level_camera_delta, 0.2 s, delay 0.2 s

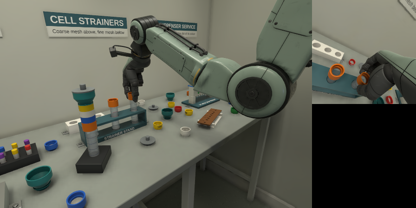R -96 190 651, 0 100 0, -39 0 92, 31, tips 19 31 148, 31 81 150, 8 81 149, -14 52 67. Base. Camera 320, -1 33 94, 100 3 0

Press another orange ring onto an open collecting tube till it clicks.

R499490500500500500513t500491500i500509500m500509500r500498505
